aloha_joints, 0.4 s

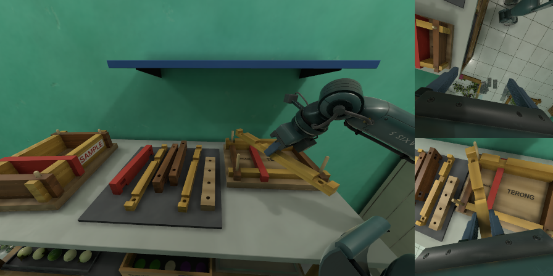R joints 144 94 -116 131 -91 87 34, 380 -364 997, 52 4 -85, 7 -100 0, 23. L joints 156 55 -129 76 -61 116 -95, 401 422 1156, 0 -1 -100, -94 34 0, 110. Torso joints 283. Base. Camera 113 -36 1239, 81 -34 -47, -39 -92 0
[2.719, 0.968, -2.255, 1.333, -1.069, 2.019, -1.650, 1.00, 2.515, 1.641, -2.016, 2.293, -1.595, 1.526, 0.600, 0.21, 0.283, 0.000, 0.000, 0.000]

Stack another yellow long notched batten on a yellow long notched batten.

[2.719, 0.968, -2.255, 1.333, -1.070, 2.019, -1.650, 1.00, 2.502, 1.706, -1.985, 2.217, -1.470, 1.508, 0.232, 0.00, 0.283, 0.000, 0.000, 0.000]
